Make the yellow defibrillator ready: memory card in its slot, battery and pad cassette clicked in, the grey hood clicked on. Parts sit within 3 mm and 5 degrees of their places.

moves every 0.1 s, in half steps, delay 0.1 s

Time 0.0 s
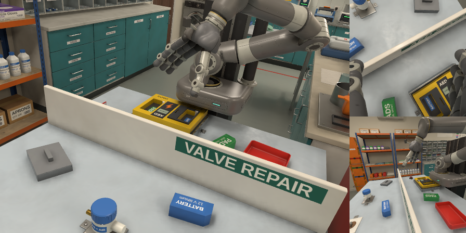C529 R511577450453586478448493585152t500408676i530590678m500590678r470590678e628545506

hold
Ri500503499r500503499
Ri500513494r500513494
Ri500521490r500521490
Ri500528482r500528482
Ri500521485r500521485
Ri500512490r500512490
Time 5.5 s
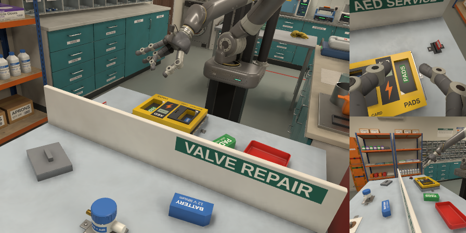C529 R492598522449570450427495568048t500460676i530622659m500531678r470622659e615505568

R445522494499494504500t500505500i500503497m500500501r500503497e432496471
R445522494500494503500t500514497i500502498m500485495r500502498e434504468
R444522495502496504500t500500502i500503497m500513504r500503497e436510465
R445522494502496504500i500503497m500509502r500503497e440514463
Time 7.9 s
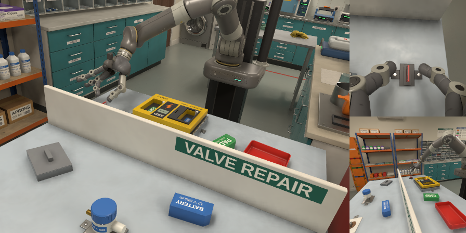C529 R439630516466576445412495546039t500467676i530625657m500530678r470625657e547528543

hold
hold
R499506504t500505500m500496500e500508493
R498516506t500506500m500495500
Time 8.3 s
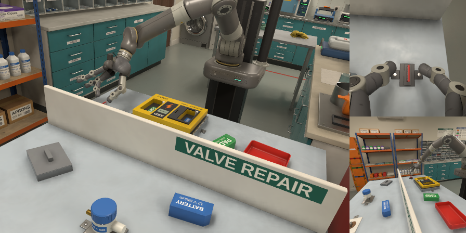C529 R439631516466576445412495546039t500467676i530625657m500530678r470625657e547528542

R498522506m500495500
R498520506t500506500m500495500
R499520504t500506500m500495500
R500522503t500506500m500495500
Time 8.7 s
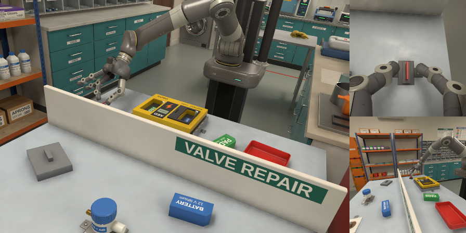C529 R438634517466576445412495546029t500473676i530625657m500525678r470625657e545531541

R500522500t500506500m500495500
R500518500t500505500m500495500
R500514500t500505500m500495500
R500510500t500505500m500495500
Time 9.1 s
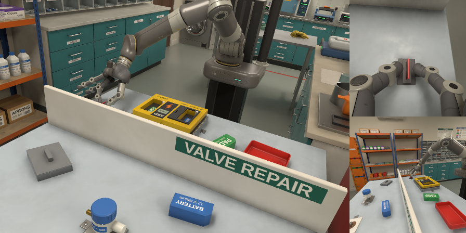C529 R438639518466576445412495546015t500480676i530625657m500518678r470625657e544533540

R500506500t500505500m500495500
Rt500505500m500495500
Rt500505500m500495500
Rt500505500m500495500
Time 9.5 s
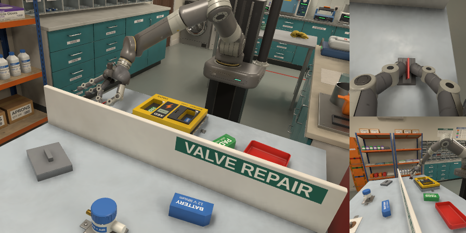C529 R438640518466576445412495546004t500485676i530625657m500513678r470625657e543534540

Rt500505500m500495500
Rt500507497i500498501m500489495r500498501
Rt500513493i500495504m500478488r500495504
Rt500519489i500492507m500469481r500492507
